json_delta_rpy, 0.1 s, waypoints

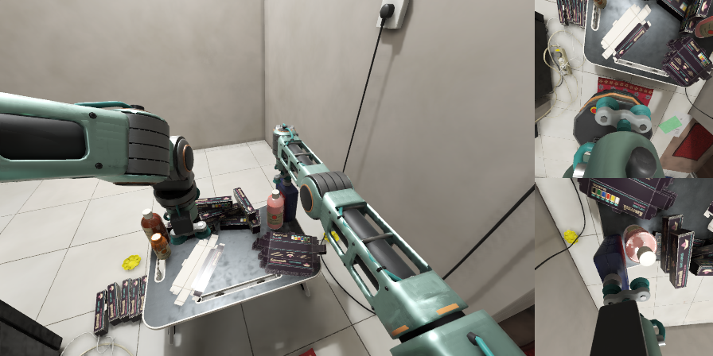R 759 -289 472, 0 -1 -100, -15 99 -1, 40. L 457 38 618, 0 0 -100, 0 -100 0, 40. Camera 133 -27 986, 76 -24 -60, -31 -95 0

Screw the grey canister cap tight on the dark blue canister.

{"right": {"position": {"x": -5.2, "y": 0.3, "z": 31.0}, "rotation": {"roll": 0.1, "pitch": 0.0, "yaw": 0.0}}, "left": {"position": {"x": -0.2, "y": 0.2, "z": -0.2}}}
